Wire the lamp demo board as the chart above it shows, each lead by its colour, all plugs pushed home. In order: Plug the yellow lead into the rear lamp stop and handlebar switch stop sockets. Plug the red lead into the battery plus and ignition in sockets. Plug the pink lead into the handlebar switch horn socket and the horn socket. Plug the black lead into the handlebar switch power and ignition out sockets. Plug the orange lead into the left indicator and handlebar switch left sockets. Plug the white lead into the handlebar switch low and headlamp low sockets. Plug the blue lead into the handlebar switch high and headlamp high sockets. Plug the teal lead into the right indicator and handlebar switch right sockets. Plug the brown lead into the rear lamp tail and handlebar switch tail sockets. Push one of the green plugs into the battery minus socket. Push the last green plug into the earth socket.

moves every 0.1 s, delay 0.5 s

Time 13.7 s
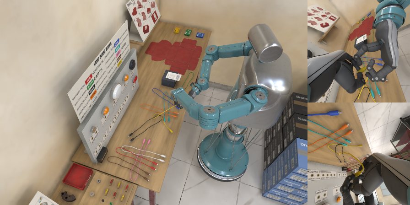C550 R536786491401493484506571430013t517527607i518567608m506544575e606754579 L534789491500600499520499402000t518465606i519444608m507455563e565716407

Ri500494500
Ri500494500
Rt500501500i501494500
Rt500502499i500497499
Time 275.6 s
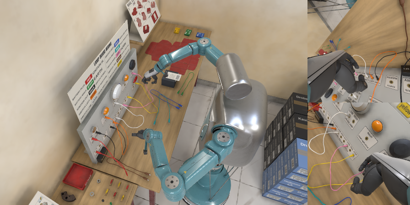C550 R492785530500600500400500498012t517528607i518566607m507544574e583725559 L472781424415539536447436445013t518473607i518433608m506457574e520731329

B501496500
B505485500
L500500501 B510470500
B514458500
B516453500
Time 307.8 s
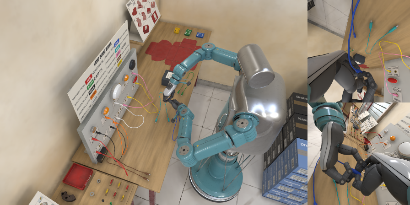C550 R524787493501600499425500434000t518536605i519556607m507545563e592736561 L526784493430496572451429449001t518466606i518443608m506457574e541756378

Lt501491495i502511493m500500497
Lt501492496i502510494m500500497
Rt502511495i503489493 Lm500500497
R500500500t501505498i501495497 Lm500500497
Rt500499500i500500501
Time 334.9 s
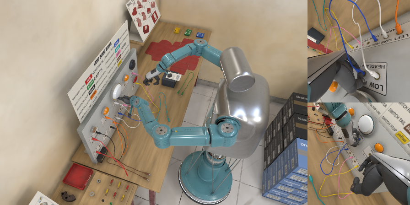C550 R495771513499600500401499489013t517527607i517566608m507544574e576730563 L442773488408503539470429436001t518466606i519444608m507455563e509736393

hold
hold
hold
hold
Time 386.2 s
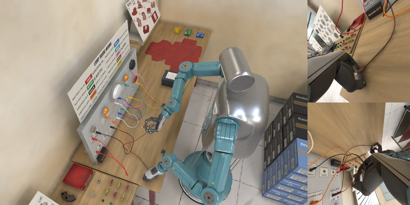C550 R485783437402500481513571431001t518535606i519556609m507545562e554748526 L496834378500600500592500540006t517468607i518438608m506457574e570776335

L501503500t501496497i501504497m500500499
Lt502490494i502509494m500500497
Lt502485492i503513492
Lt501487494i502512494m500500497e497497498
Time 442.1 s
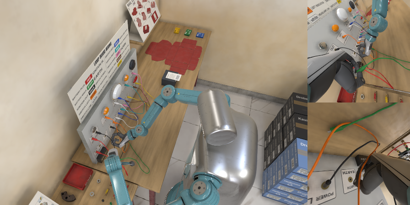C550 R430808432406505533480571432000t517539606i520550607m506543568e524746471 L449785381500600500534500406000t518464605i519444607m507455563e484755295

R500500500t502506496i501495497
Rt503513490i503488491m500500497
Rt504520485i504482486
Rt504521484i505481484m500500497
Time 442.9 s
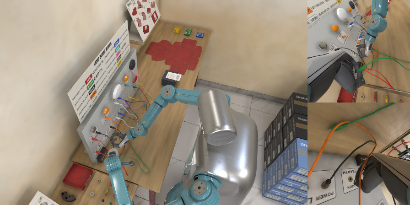C550 R430808432406505533480571432000t517542607i519551608m506543573e524746471 L449785381500600500534500406000t518464605i519444607m507455563e484755295

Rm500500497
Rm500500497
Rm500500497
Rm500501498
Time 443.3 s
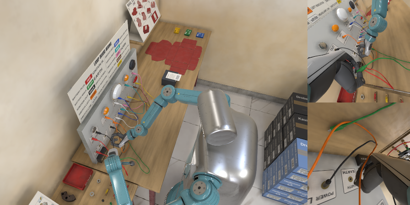C550 R430808432406505533480571432000t517542607i519551608m507543568e524746471 L449785381500600500534500406000t518464605i519444607m507455563e484755295

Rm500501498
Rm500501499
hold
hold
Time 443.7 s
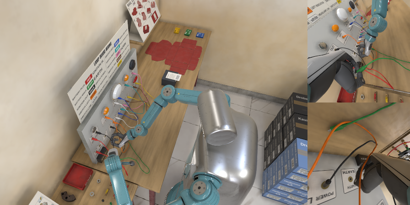C550 R430808432406505533480571432000t517542607i519551608m507544564e524746471 L449785381500600500534500406000t517464606i519444607m507455563e484755295

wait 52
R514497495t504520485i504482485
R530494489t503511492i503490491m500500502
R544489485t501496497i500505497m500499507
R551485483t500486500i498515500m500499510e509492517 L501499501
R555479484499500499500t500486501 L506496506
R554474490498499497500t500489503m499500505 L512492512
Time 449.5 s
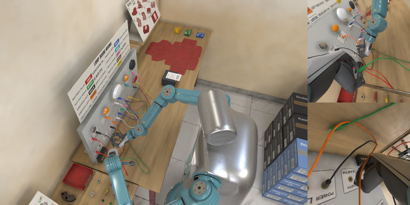C550 R432807431406505533480571432000t517542607i519551608m507545563e524746472 L449785381500600500534500406000t517464606i519444607m507455563e484755295

R545471513497499495500t500495500 L518488519
R534472537496498493500 L522485525
R524474552496498492500i500501500e546460544 L527481530498503502500
R516477559497498491500e552458539 L530476533495506506500
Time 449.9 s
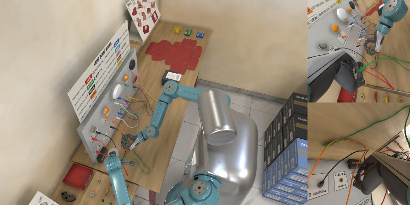C550 R453801424406506532481570431006t517532606i518563607m507544572e528743480 L450784382500600500534500406000t517464606i519444607m507455563e484755296

R513478562497498491500 L531471534492511511500
R513479561497498491500e558467525 L531468533490516515500
R512480556498497491500 L529465530490518517500
R510482549498497491500e539469507 L526463527490519518500
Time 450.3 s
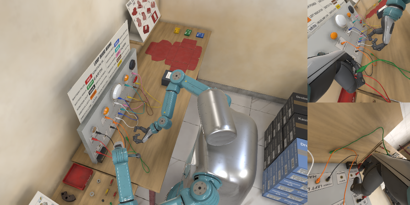C550 R469790437406517529490568428013t517527606i517566608m506543574e543730496 L459778393499600499533500405000t517464606i519444607m507455563e481754304

R506484539498498493500e525475501 L523460524491521520500
R504488530499499495500e516481499 L522456523492523521500
R502492518e508491499 L521452520494523522500
R501497507 L518450517496524522500
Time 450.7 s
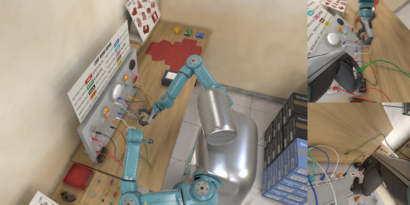C550 R476782462408531524502566425013t517527606i517567608m506543574e565715507 L471764406477597489513492401000t517464606i519444607m507455563e476743322

L515448514497525523500
R499500501 L512447512499525523500
L510447510501525522500
L510447508502526521500
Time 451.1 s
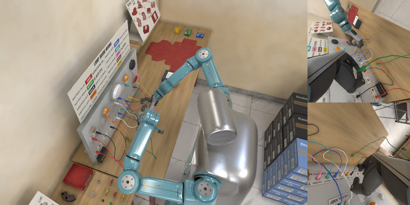C550 R478777474410538521509565424013t517527606i517567608m506543574e574707507 L479744416444582491485479403000t517464606i519444607m507455563e475727338

L509446507502522518500
L508446508502517514500
L508447509502511508500
L508449509501505504500
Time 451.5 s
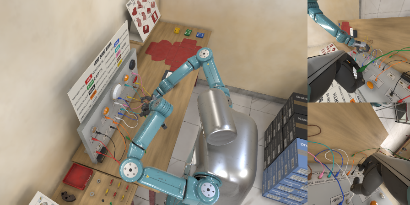C550 R478777475410538522509565424013t517527606i517567608m506543574e574707507 L484721423421559515460468414000t517464606i519444607m507455563e478712341

L507455507
L506461506
L504469505501500500500
L503477504
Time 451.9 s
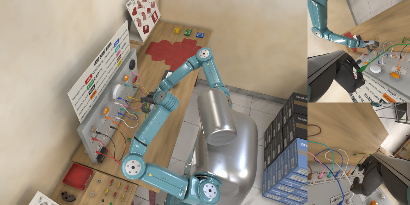C550 R478777475410538522509565424013t517527606i517567608m506543574e574707507 L488697427417541538446460426000t517464606i519444607m507455563e481701342

L501487502
L501495500
hold
hold
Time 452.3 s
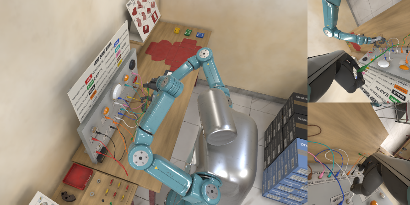C550 R478777475410538522509565424013t517527606i517567608m506543574e574707507 L490680430417540539445459427000t517464606i519444607m507455563e488690346

hold
hold
hold
hold
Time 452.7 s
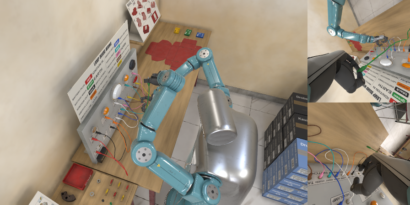C550 R478777475410538522509565424013t517527606i517567608m506543574e574707507 L491676430417540540445460427000t517464606i519444607m507455563e489687347

hold
hold
hold
hold
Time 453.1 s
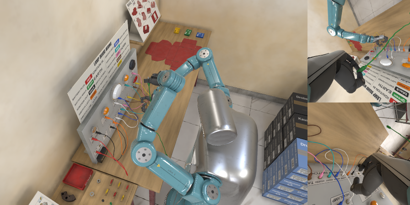C550 R478777475410538522509565424013t517527606i517567608m506543574e574707507 L491676430417540540445460427000t517464606i519444607m507455563e489687347

hold
hold
hold
hold
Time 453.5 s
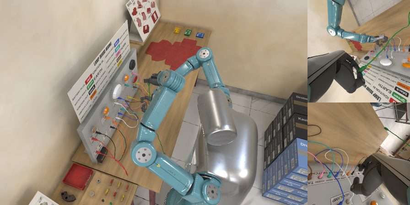C550 R478777475410538522509565424013t517527606i517567608m506543574e574707507 L491676430417540540446460427000t517464606i519444607m507455563e489687347

hold
Lt502488495i503514489
hold
hold
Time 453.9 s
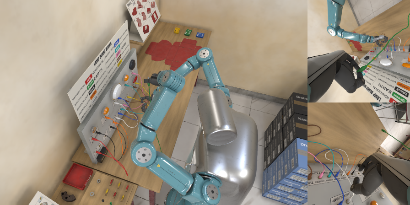C550 R478777475410538522509565424013t517527606i517567608m506543574e574707507 L491676430417540540446460426000t517464606i519444607m507455563e489687347

hold
hold
hold
hold
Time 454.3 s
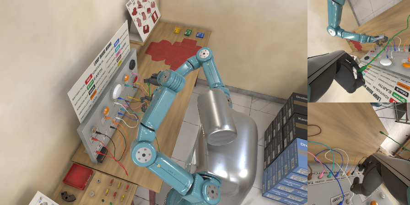C550 R478777475410538522509565424013t517527606i517567608m506543574e574707507 L491676430417540540446460426000t518464606i519444607m507455563e489687347

hold
hold
hold
hold
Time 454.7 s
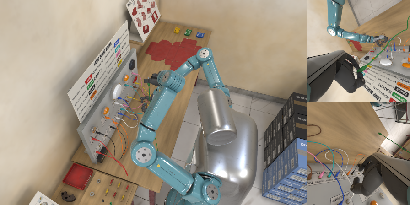C550 R478777475410538522509565424013t517527606i517567608m506543574e574707507 L491676430417540540446460427000t518464606i520444607m507455563e489687347

hold
hold
hold
hold
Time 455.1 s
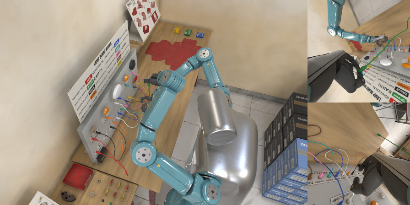C550 R478777475410538522509565424013t517527606i517567608m506543574e574707507 L491676430417540540446460427000t518464606i520444606m507455563e489687347

hold
hold
hold
hold
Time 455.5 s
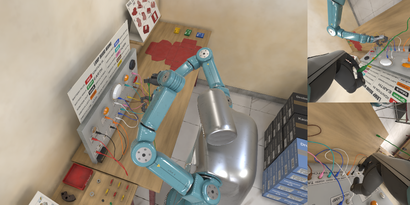C550 R478777475410538522509565424013t517527606i517567608m506543574e574707507 L491676430417540540446460427000t518464606i520444606m507455563e489687347

hold
hold
hold
hold
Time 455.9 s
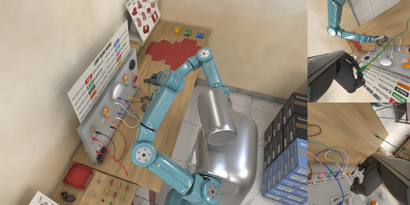C550 R478777475410538522509565424013t517527606i517567608m506543574e574707507 L491676430417540540446460427000t518464606i520444606m507455563e489687347

hold
hold
hold
hold
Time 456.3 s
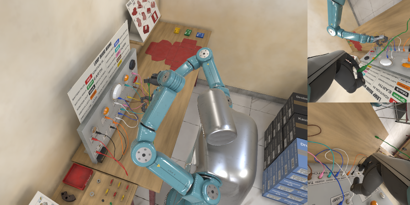C550 R478777475410538522509565424013t517527606i517567608m506543574e574707507 L491676430417540540446460427000t518464606i520444606m507455563e489687347

hold
Lt503487494i503514490
hold
hold
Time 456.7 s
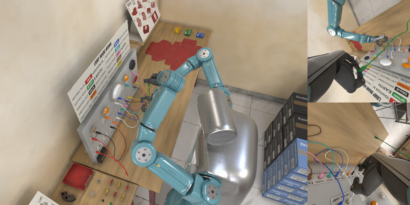C550 R478777475410538522509565424013t517527606i517567608m506543574e574707507 L491676430417540540446460427000t518464606i520444606m507455563e489687347

hold
hold
hold
hold
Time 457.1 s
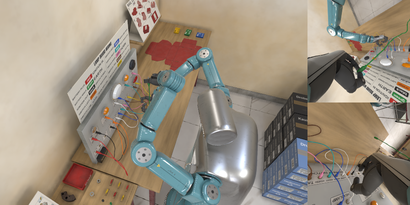C550 R478777475410538522509565424013t517527606i517567608m506543574e574707507 L491676430417540540446460427000t519465606i519444606m507455563e489687347

hold
hold
hold
hold
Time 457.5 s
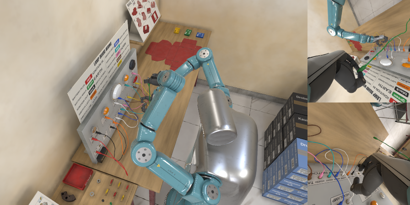C550 R478777475410538522509565424013t517527606i517567608m506543574e574707507 L491676430417540540446460427000t519465606i519444606m507455563e489687347

hold
hold
hold
hold
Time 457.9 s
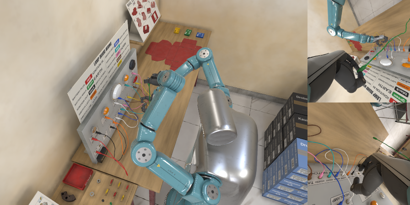C550 R478777475410538522509565424013t517527606i517567608m506543574e574707507 L491676430417540540446460427000t519465606i519444606m507455563e489687347

hold
hold
Lt500487494i503513491
hold
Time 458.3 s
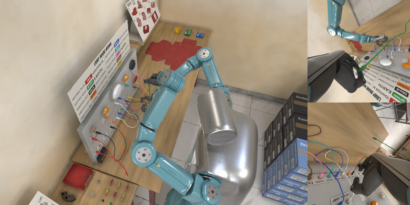C550 R478777475410538522509565424013t517527606i517567608m506543574e574707507 L491676430417540540446460427000t519465606i519444606m507455563e489687347

hold
hold
hold
L498509503499497498500
L496520505498493494500
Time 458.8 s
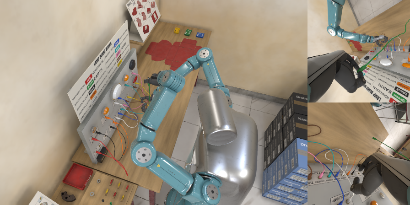C550 R478777475410538522509565424013t517527606i517567608m506543574e574707507 L491676430417540540446460427000t519465606i519444606m507455563e489687347

L493530506498487488500e500502503
L490538504497481483500e500501500
L486544498498478480500e495509501
L484549492499477478500
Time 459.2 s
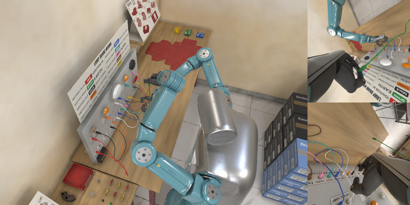C550 R478777475410538522509565424013t517527606i517567608m506543574e574707507 L491677430417540539446460426000t519465606i519444606m507455563e489688347

L481549484500477477500
R499500497 L480547477501478477500
R498499485e495508501 L480544471502479477500
R497499470e490516502 L480542468503479476500
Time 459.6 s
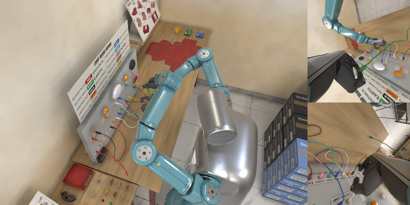C550 R478777475410538522509565424013t517527606i517567608m506543574e574707507 L487691431420557519456467417000t518465606i519444606m507455563e488690348

R496498455e481523501 L480541468505480476500
R494497445500499501500e469519496 L480542468507481477500
R493497439500496504500 L480543469508482478500
R493497437500493506500 L480544470508483479500
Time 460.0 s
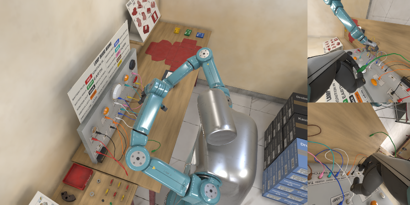C550 R478777473410538522509565424013t517527606i517567608m506543574e573708507 L480713423441581496477479405000t518465606i519444606m507455563e480703342

R494497437500491509500 L481545472507486483500
R495497437500489510500 L482547473506490488500
R494497437500489510500 L483548475504494493500
R494497437500488511500 L483547476
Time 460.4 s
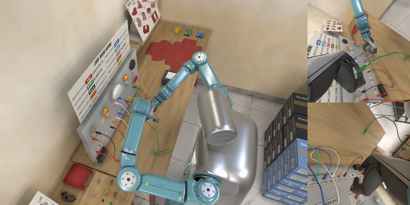C550 R475776453410537521509565425013t517527606i517567608m506543574e561716505 L473732409475596491501491400000t518465606i519444606m507455563e474722326

R494498437500488511500 L483547476
R494498438501488511500 L484546477
R494498442501488510500 L485540477
R495498449500489509500e477512469 L486533479
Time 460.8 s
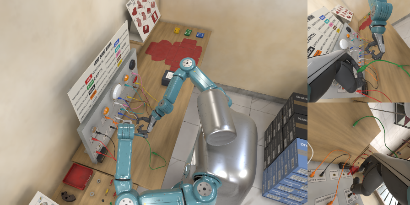C550 R473774425404525508511567426013t517527606i517567608m506543574e543723497 L466752397499600499519499402000t518465606i519444606m507455563e476739309

R497498461500491507500e484509475 L489525483
R498499472500494505500e489505482 L493518487
R499500486500497503500 L497510493500499500500
R500500495
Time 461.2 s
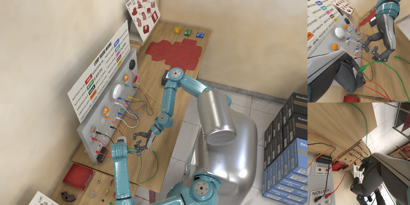C550 R470772397401510491513569429013t517527606i517567608m506544574e528731482 L459772387500600500520500402000t518465606i519444606m507455563e481749297

R500500500 L500500501500500500500
hold
hold
L500500500
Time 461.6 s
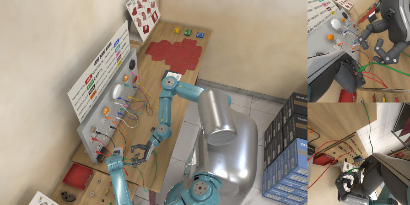C550 R468771381402500480514570430013t517527606i517567608m506544574e523734474 L455782380500600500520500402000t518465606i519444606m507455563e484751292

hold
hold
L501500501
hold
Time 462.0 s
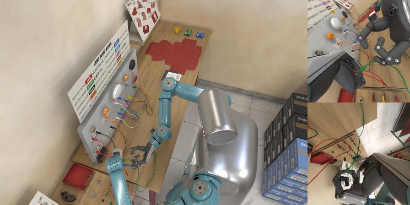C550 R468771381402500480514571431013t517527606i517567608m506544574e522734474 L455782380500600500520500402000t518465606i519444606m507455563e484751292

hold
hold
R492508499499499502500
R484516498499497503500
